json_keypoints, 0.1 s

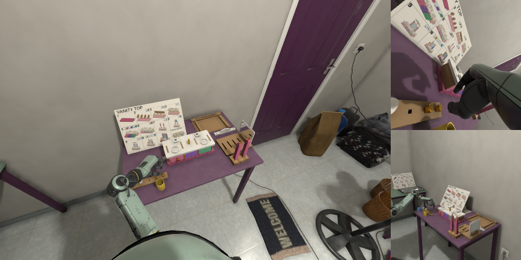R 597 -34 80, 4 -54 -84, 76 -53 38, 14, tips 19 32 148, 20 79 150, 8 52 90, -14 48 80. Base. Head -23 43. Camera 106 -33 805, 67 -29 -69, -40 -92 0
{"arm": {"points": [592.6, 30.4, 180.8, 584.5, -25.2, 73.4, 610.4, -43.3, 86.2], "thumb": [19.4, 32.4, 148.3], "index": [20.3, 79.3, 149.9], "middle": [8.2, 52.0, 89.6], "ring": [-13.5, 48.4, 79.7]}, "base": [0.0, 0.0, 0.000], "head": [-0.409, 0.759]}

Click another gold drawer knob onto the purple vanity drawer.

{"arm": {"points": [599.6, 48.0, 180.0, 581.3, -13.7, 77.3, 610.0, -29.7, 87.6], "thumb": [19.3, 31.9, 148.4], "index": [20.3, 79.3, 150.3], "middle": [8.2, 52.2, 89.0], "ring": [-13.5, 48.4, 79.8]}, "head": [-0.409, 0.761]}
